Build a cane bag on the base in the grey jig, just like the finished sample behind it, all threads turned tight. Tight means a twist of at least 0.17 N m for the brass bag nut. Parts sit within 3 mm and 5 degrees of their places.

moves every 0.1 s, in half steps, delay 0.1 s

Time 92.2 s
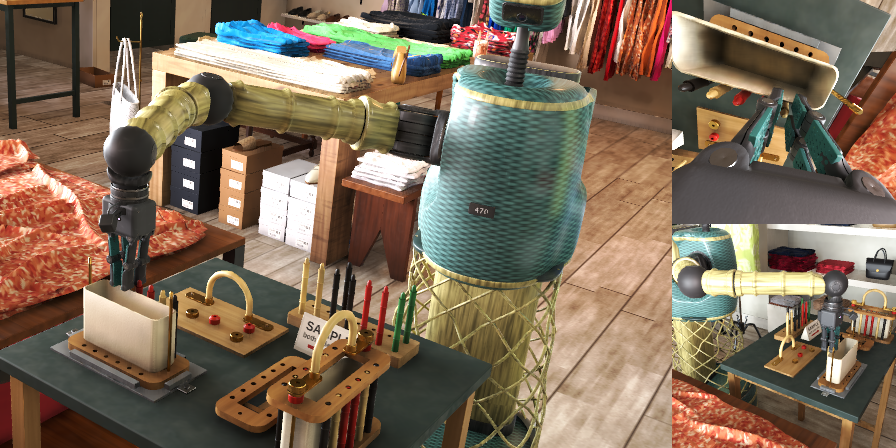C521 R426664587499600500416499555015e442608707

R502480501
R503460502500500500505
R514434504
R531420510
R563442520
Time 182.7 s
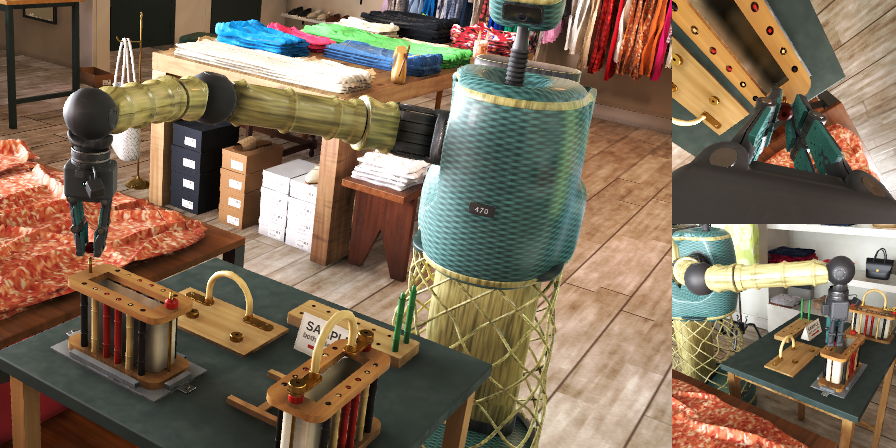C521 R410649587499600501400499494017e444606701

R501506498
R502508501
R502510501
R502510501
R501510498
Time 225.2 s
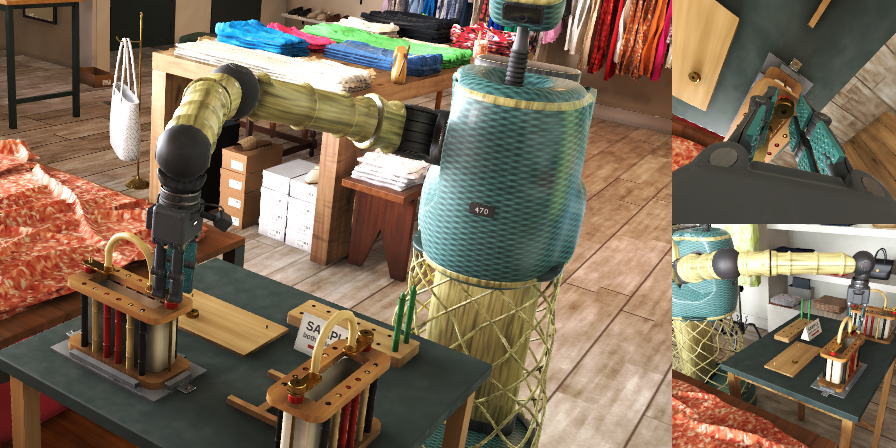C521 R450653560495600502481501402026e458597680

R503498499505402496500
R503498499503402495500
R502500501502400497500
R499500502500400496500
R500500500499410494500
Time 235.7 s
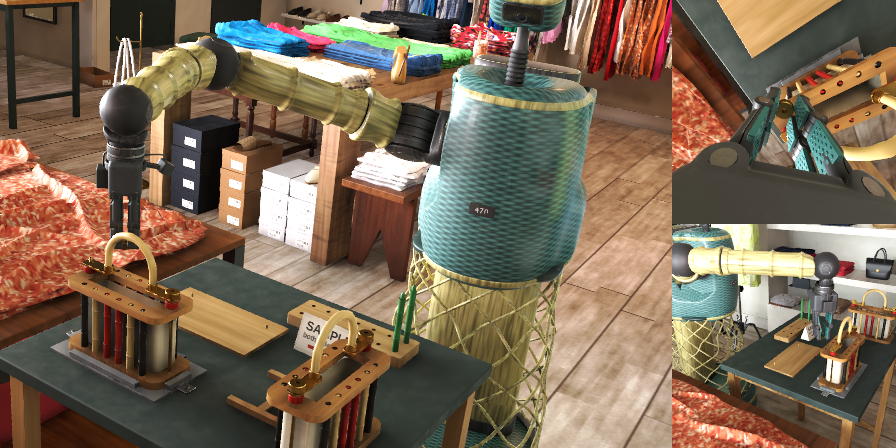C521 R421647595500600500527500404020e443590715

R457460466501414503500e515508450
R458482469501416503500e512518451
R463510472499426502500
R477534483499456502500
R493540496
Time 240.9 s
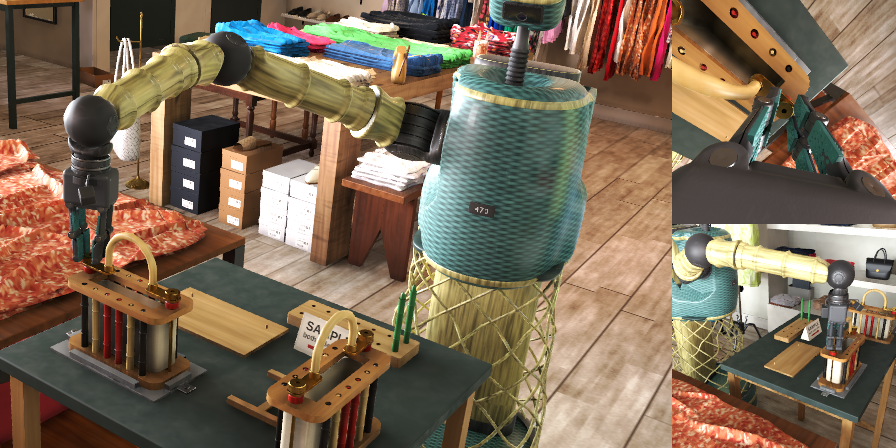C521 R409652587499600500402499522020e451583699

R502500501498602499500
R502500501500602500500
R503500499501600498500e514480490
R503500499501602498500
R502500501500604500500
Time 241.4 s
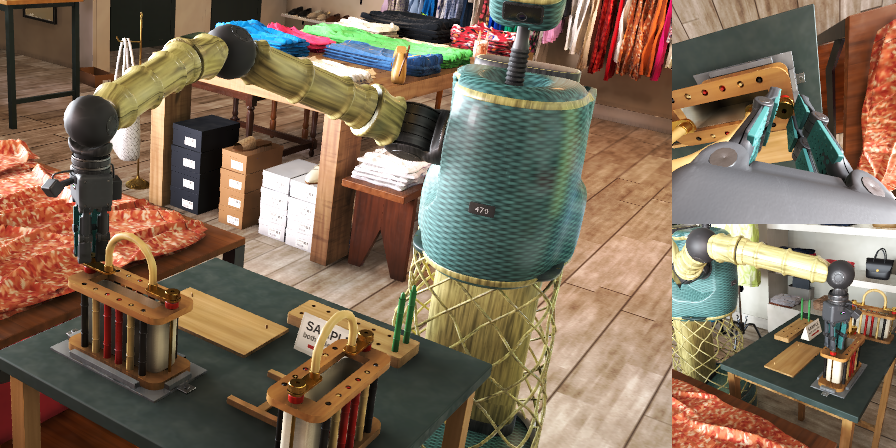C521 R409652587499600500463500593020e454579698

R502500501500604500500
R500502500500606500500
R501502498500606500500
R503502499500606500500
R502502501501606498500
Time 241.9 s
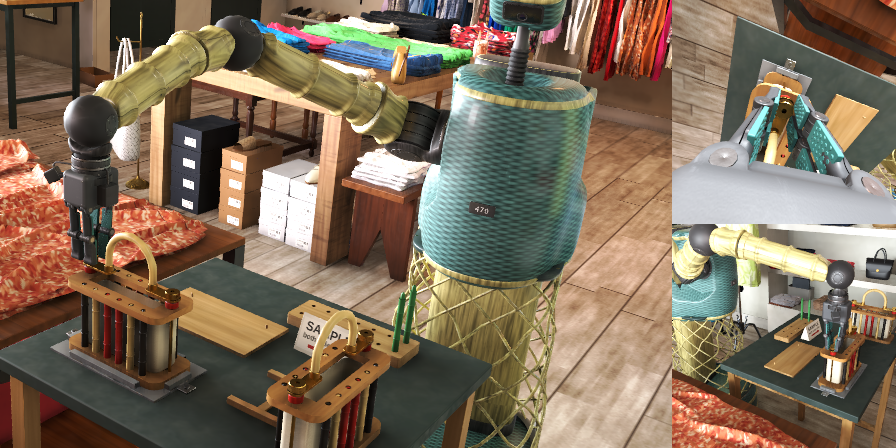C521 R409652587499600500559501581020e457574696

R502502501501602498500
R502502501500596500500e521478482
R503502499500574500500
R503502499503546499500
R502502501501522498500
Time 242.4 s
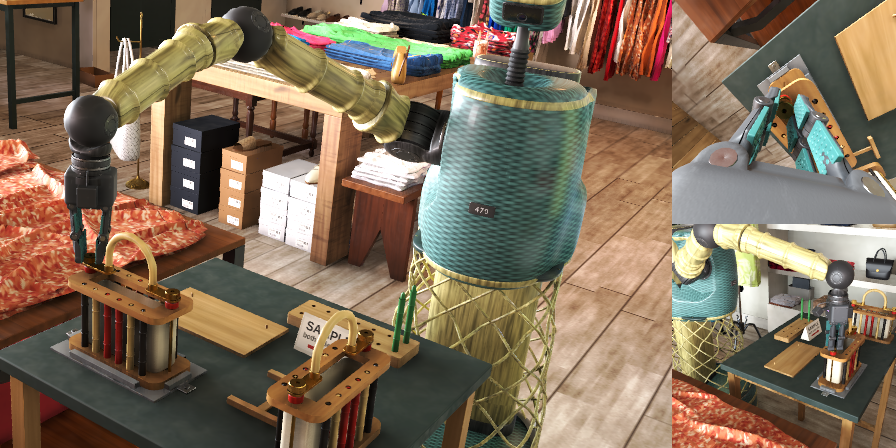C521 R409652587499600500600501504020e462569693

hold
R502502501500500500500
hold
R500498500500500500500
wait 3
R503500499500500500510
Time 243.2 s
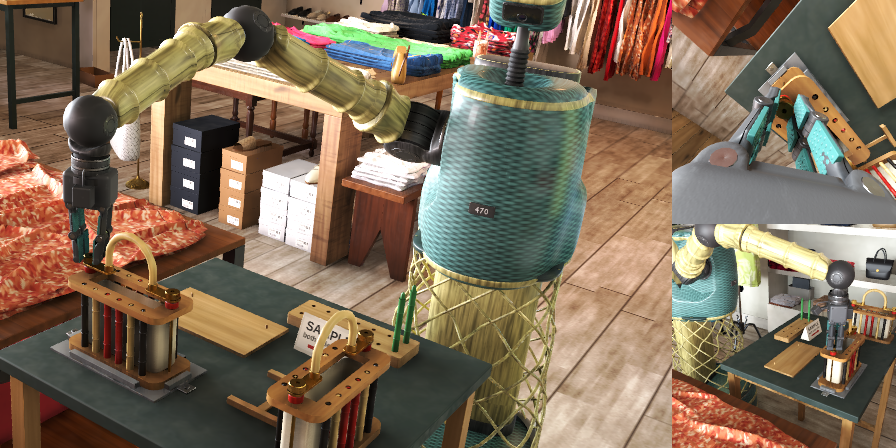C521 R409652587499600500600501494020e462568692

R503500499500500500505
hold
R500498500
R500496500500498500500
R502498501500482500500
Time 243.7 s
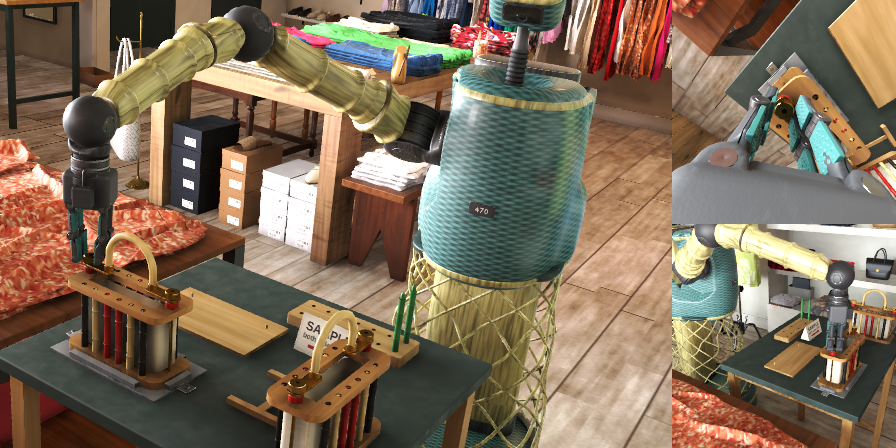C521 R409652587499600500600501494026e462568692

R502500501498464499500
R502500501495438497500
R499500502494412494500
R499500502495398497500
R500500500494396501500
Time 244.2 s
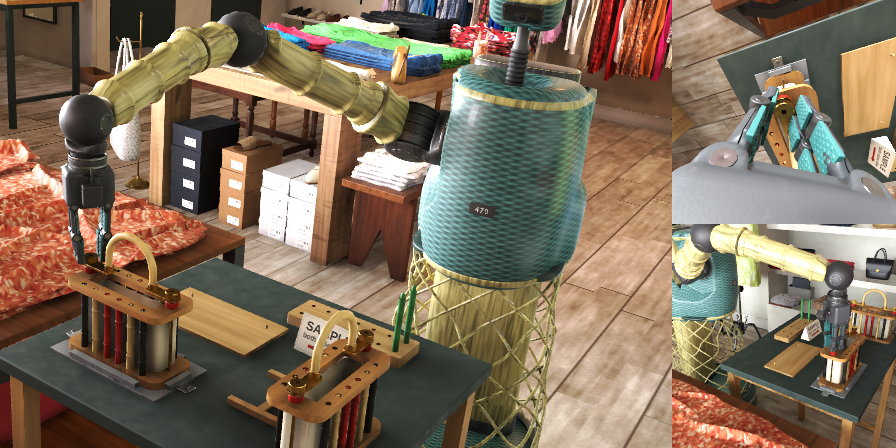C521 R409652587503600498587498549026e459572695

R503498499493396503500
R503498502496394502500
R502500501496394502500
R501500498495394504500
R502498501495396504500
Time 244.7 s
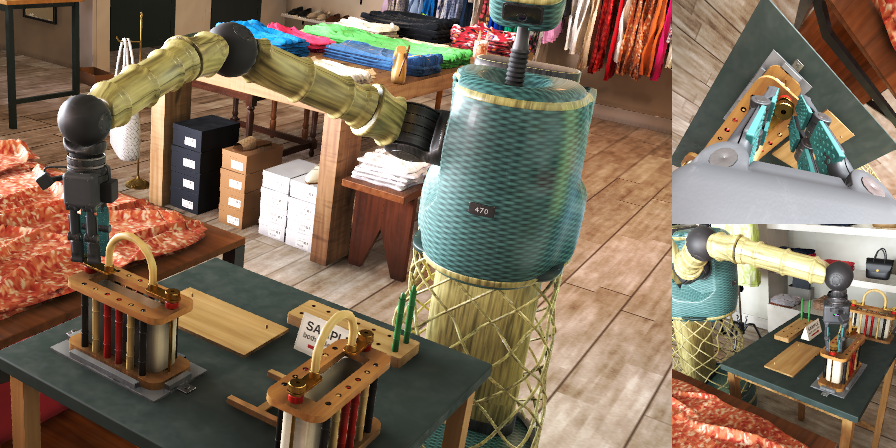C521 R409652587504600498505502600026e454578698

R502498501496398502500
R503498499496398502500
R503500499494400501500
R502500501493400503500
R500498500495400504500e495510504
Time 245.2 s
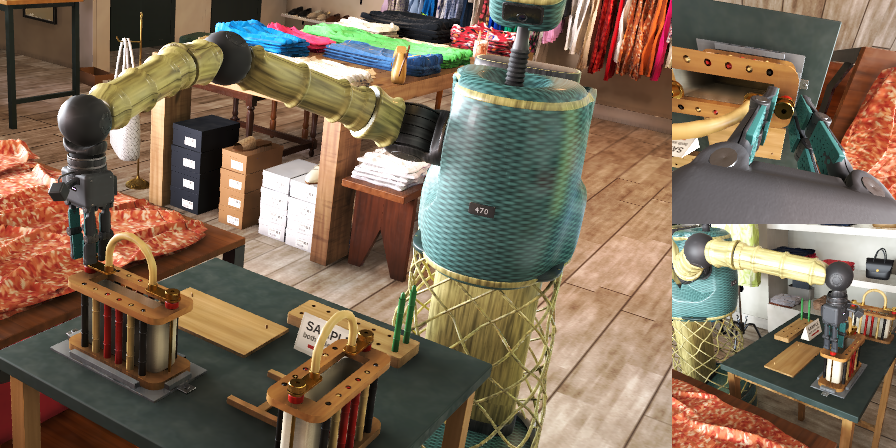C521 R409652587504600497420505559026e451583700

R503498499496400502500
R503498499496400502500
R502500501495400504500
R500500500495398504500
R500498500496398502500
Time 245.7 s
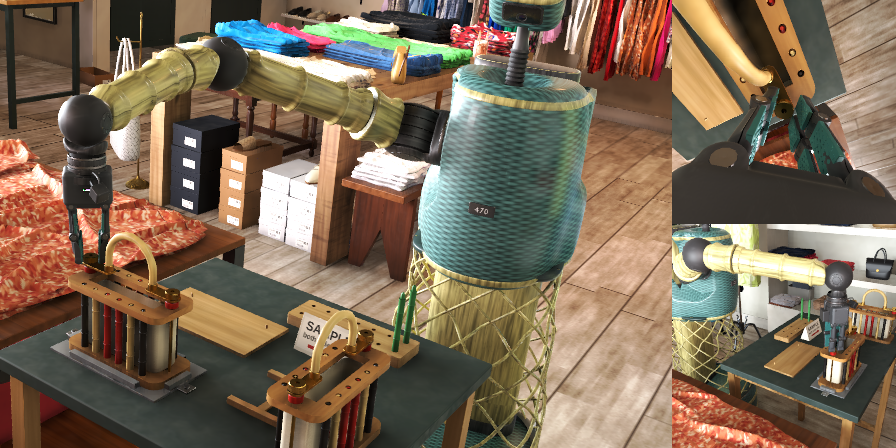C521 R409652587503600497406502467026e449587702

R503498499496400502500
R503500499495400504500
R503498499495400504500
R502498501496400502500
R502500501496400502500
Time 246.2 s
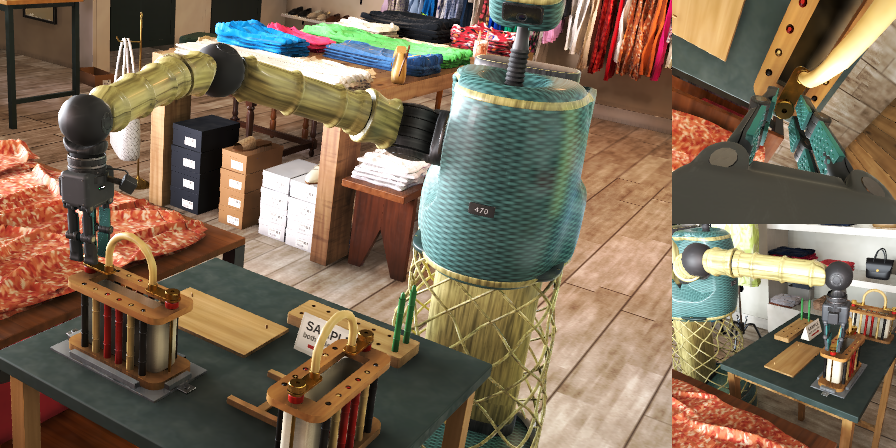C521 R409652587503600497474498404026e448591702

R500500500495400504500
R503498499497400505500
R503498499499400506500
R503498499500400507500
R503498499503422507500
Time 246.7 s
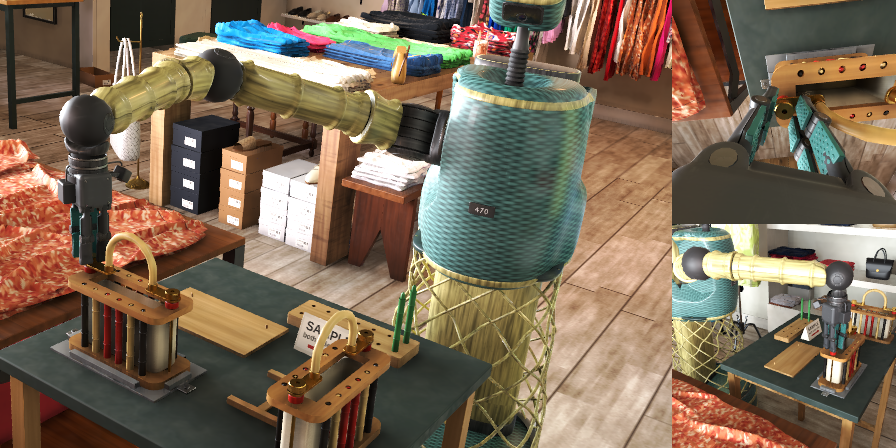C521 R409652587502600498564498423026e447594702

R503498499502450504474
R503498499501474503500
hold
hold
hold
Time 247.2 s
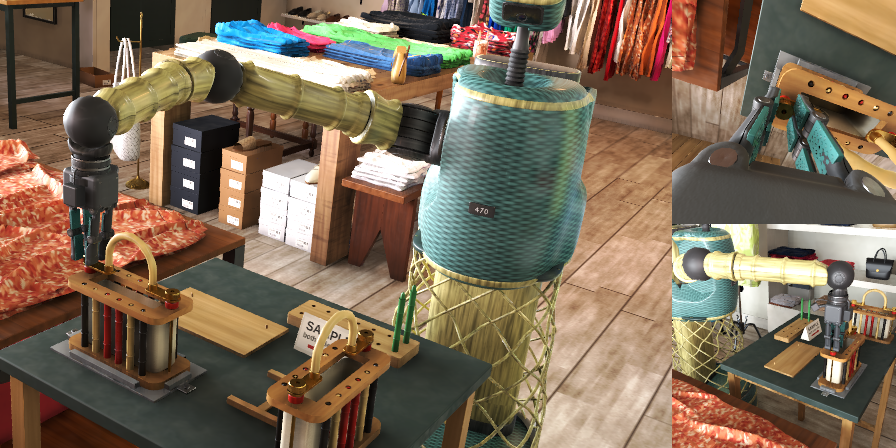C521 R409652587499600500586501449021e447594702

R502498501500514500500
R502498501500532500500
R502498501500560500500
R500498500500586500500
R500498500500598500500
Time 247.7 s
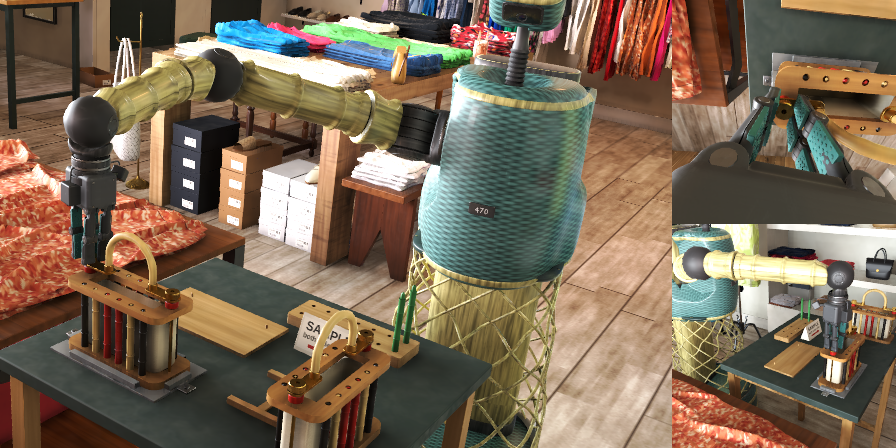C521 R409652587499600500564501423020e447594702

R502498501500600500500
R502498501501600498500
R502498501501602498500
R503498499500600500500e508482495
R503498499500600500500
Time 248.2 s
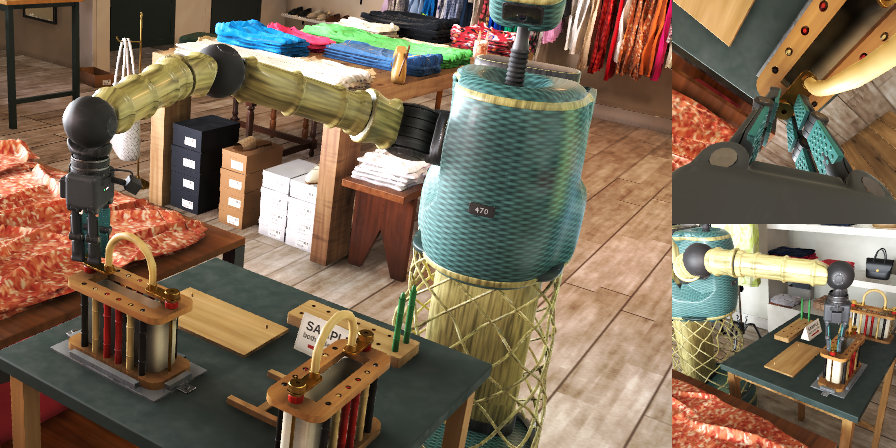C521 R409652587499600500473500404020e448591701

R502498501500600500500
R502498501500600500500
R502498501500600500500
R502498501500600500500
R503498499500602500500
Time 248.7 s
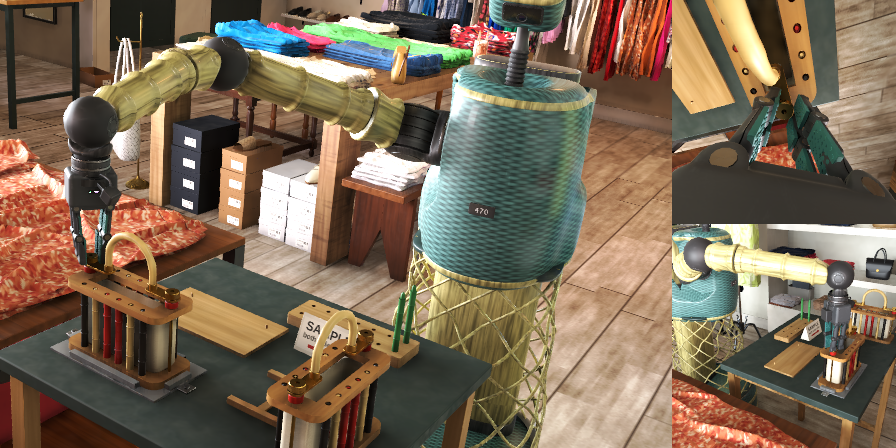C521 R409652587499600500406499467020e450587701

R503498499501602498500
R503498499501600498500
R502498501500600500500
R502498501500600500500
R502498501500600500500
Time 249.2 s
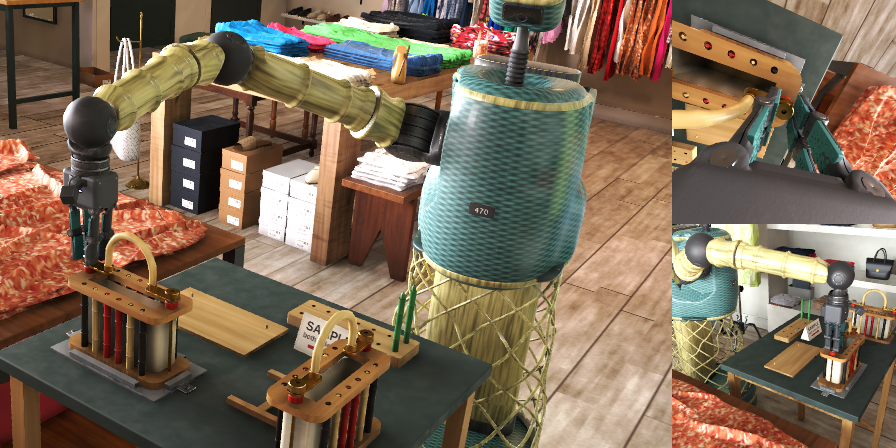C521 R409652587499600500420499559020e451583699

R503498499500600500500
R503498499500602500500
R503498499500604500500
R502498501500606500500
R502498501500606500500e514476492
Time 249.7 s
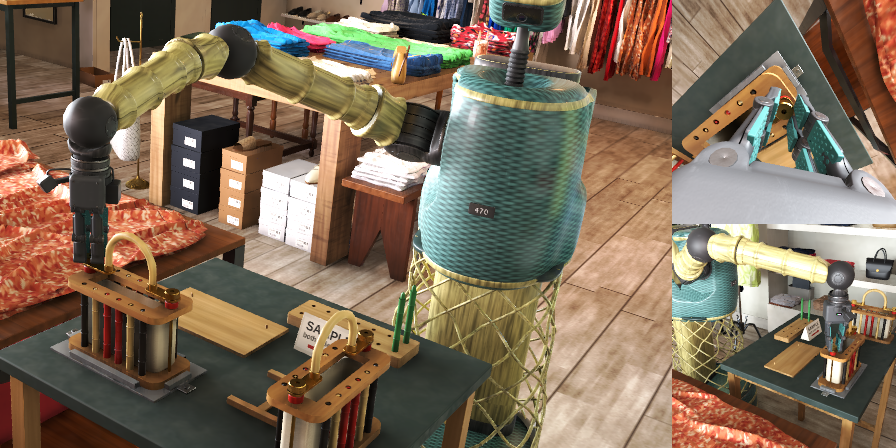C521 R409652587499600500505500600020e454579698

R502498501500606500500
R503498499500606500500
R503498499500604500500
R503498499500604500500
R503498499500600500500
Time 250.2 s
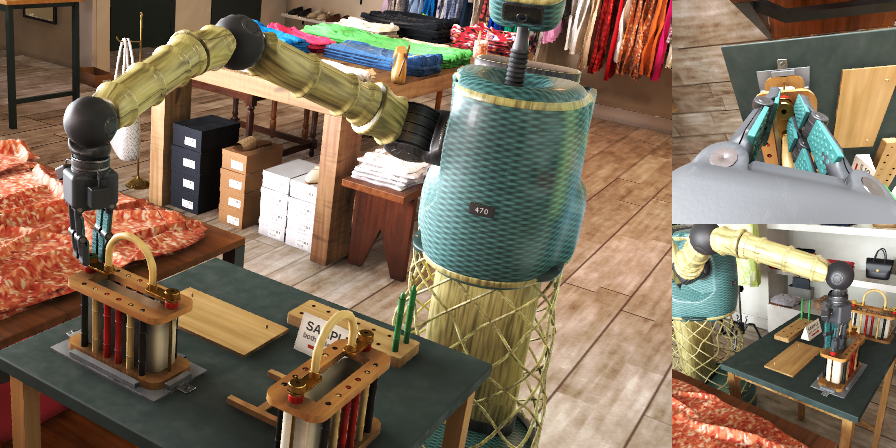C521 R409652587499600500587501549020e457574696

R502498501501590498500
R502498501501566498500
R503498499500542500500
R503498499500522500500
hold
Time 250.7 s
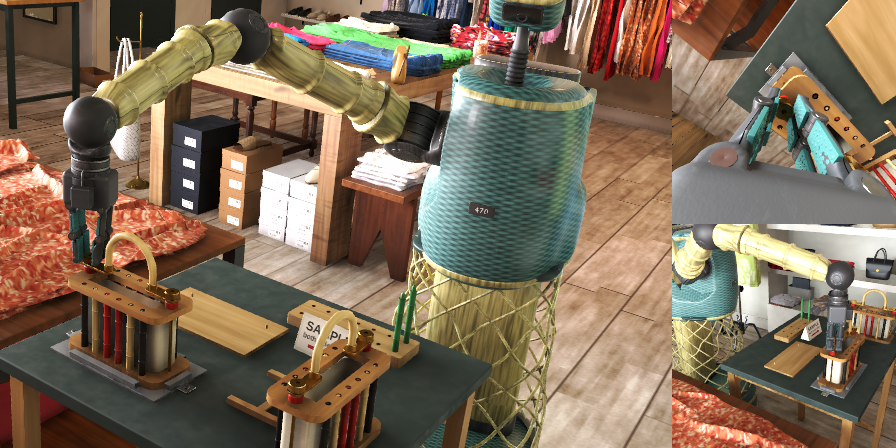C521 R409652587499600500599501487020e461570694

hold
R502498501500498500510
R502498501500498500505
hold
hold
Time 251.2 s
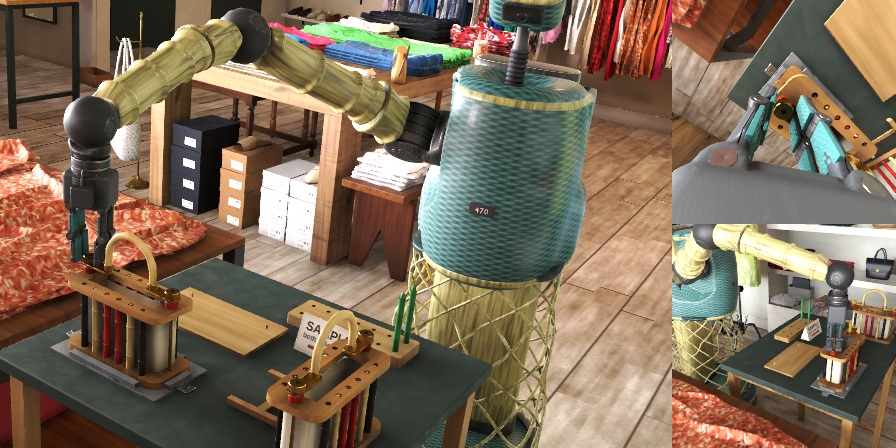C521 R409652587499600500599501486025e461570694

R501500498500498500500
R501498498500484500500
R502498501498464499500
R501500503496434495500
R499500502494410494500
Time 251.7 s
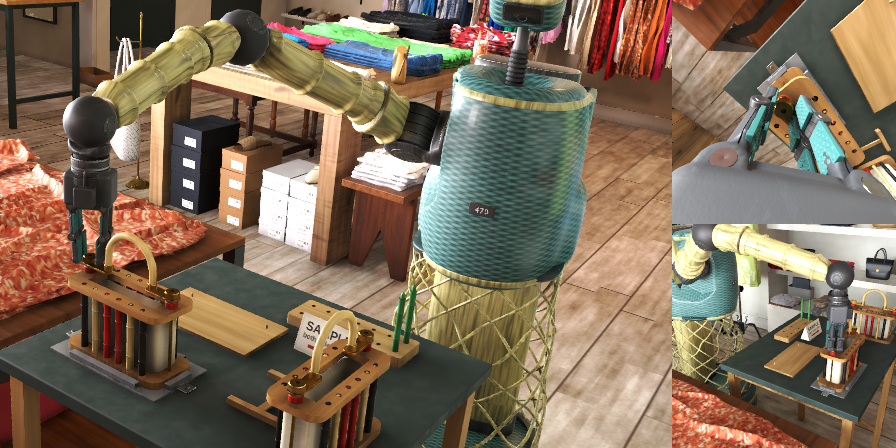C521 R409652587500600499600500506026e460571694

R500500500494398499500
R501498498494396501500
R503496499494396501500
R502498501494394501500
R502500501495394504500
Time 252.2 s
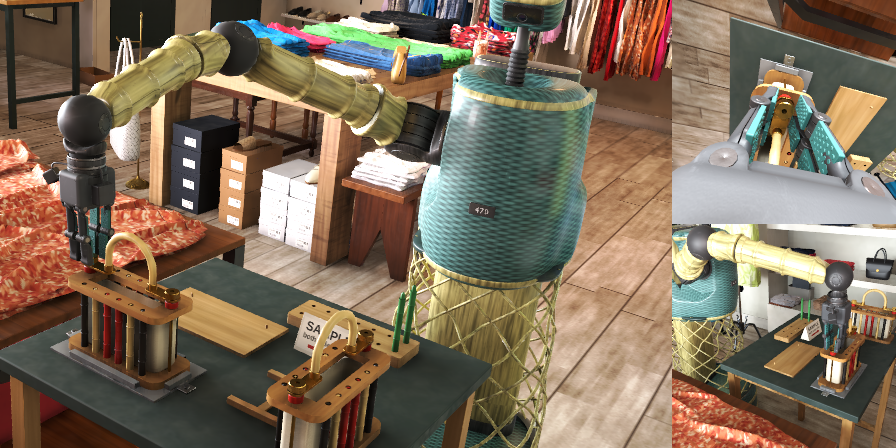C521 R409652587504600497550500586026e454578698

R502500501495394504500e491512506
R503498499495394504500
R503498499495396504500
R502498501496398502500
R500500500496398502500
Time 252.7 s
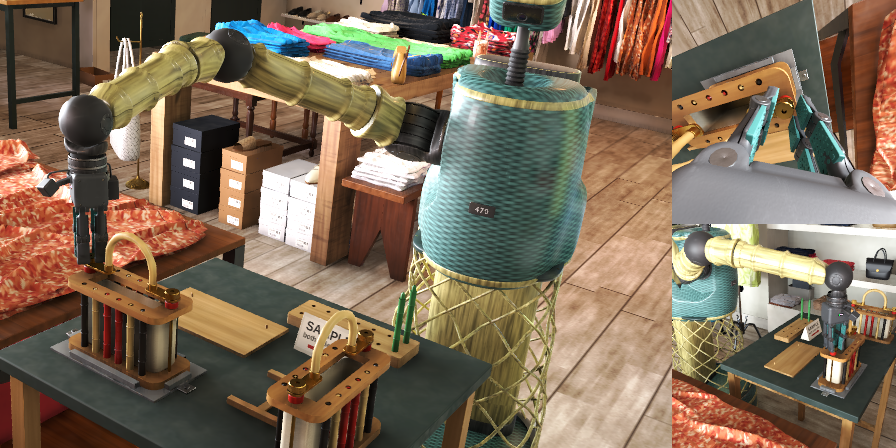C521 R409652587503600498453504588026e452582700

R501500498493400503500
R503498499493400503500
R502498501495400504500
R502498501496400502500
R502498501496400502500
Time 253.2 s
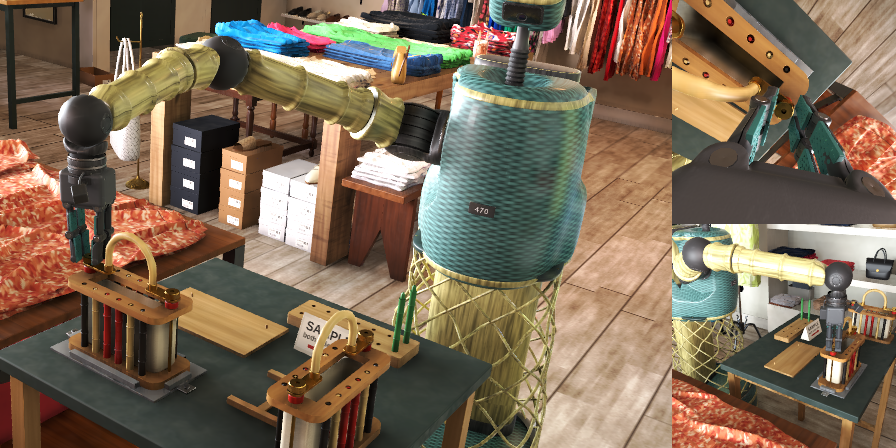C521 R409652587503600497401504511026e449587702

R502500501495400504500
R503500499495400504500
R501498498496400502500
R501498498495400504500
R503498499495400504500
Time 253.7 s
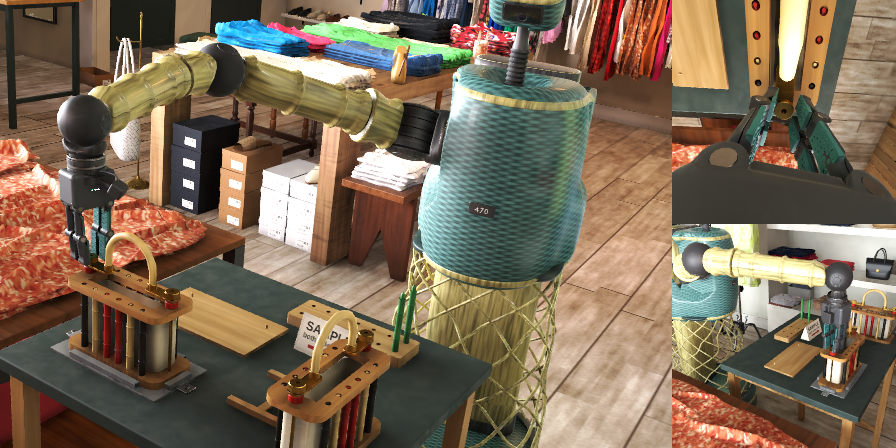C521 R409652587504600497434500425026e448591702

R502498501496400502500
R500498500496400502500
R503500499495400504500
R502500501497400505500
R502498501499400506500
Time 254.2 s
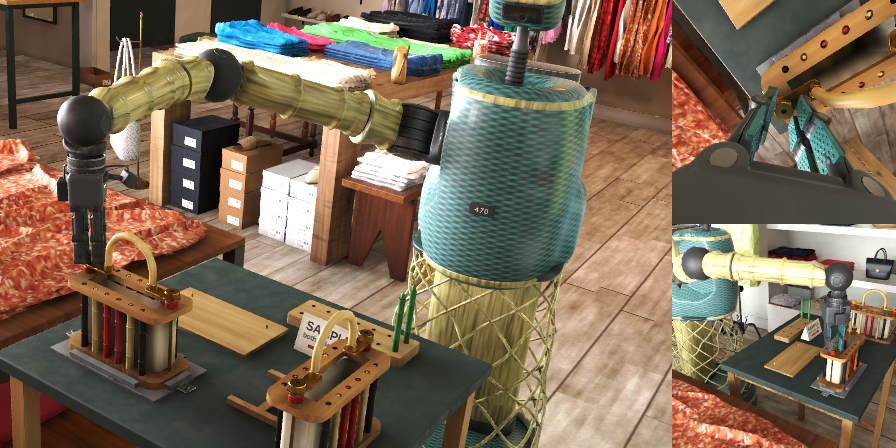C521 R409652587503600497524497403026e447594703

R503498499500404507500
R503498499500414507500
R503498499501438506500
R503498499502462504474
hold
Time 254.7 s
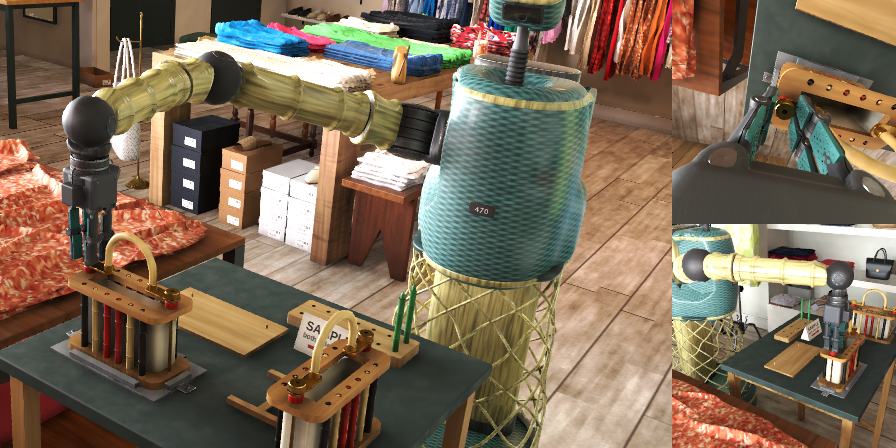C521 R409652587499600500584500446025e446595702

hold
R502500501500500500500
R502500501500504500500
R502500501500520500500
R502500501500544500500
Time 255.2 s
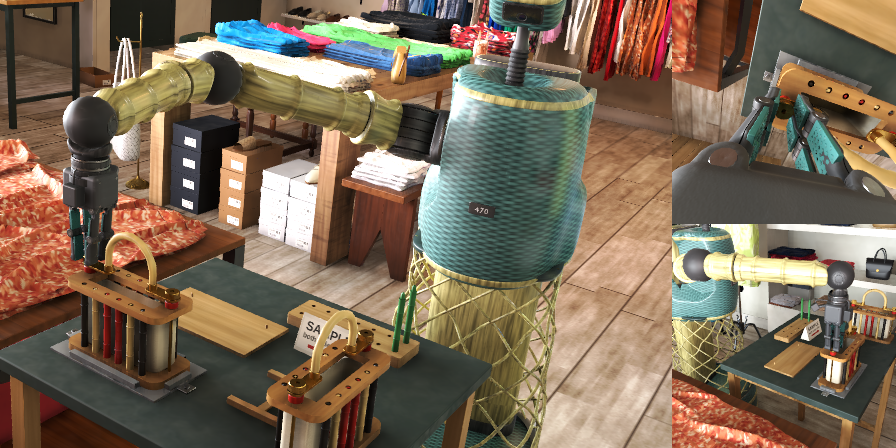C521 R409652587499600500585501447020e447595702

R502500501500572500500
R503500499500592500500
R503500499500600500500
R502500501500600500500
R502500501500600500500
